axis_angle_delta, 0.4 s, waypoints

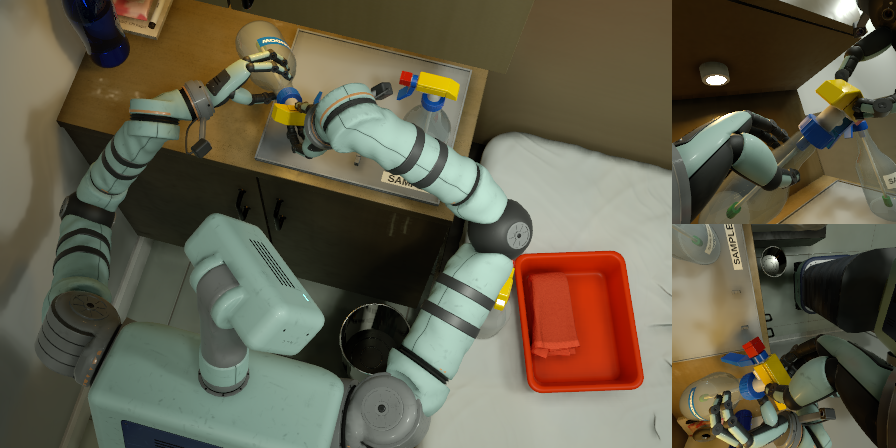R 535 9 1040, 63 63 -45, -54 -6 -84, 17, tips 16 27 104, 19 58 105, 4 56 103. L 599 59 993, 32 -77 -54, -70 19 -69, 29, tips 7 -21 104, 20 -60 105, 2 -66 105. Base. Camera 0 -189 2150, 33 8 -94, 26 -97 0

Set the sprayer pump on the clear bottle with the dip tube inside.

right position: 0.2 -0.3 0.1; rotation: 0.72 0.52 -0.46 41.8; gripper: 0.2; thumb: 0.0 2.8 -1.4; index: -0.1 -1.5 -0.4; middle: 0.1 -1.3 -0.5
left position: -0.1 -0.2 0.2; rotation: 0.73 0.40 0.56 0.5; gripper: 1.5; thumb: 0.4 -2.6 -0.9; index: -0.1 1.3 -0.3; middle: 0.1 1.4 -0.4
base: 0.0 -0.1 0.0
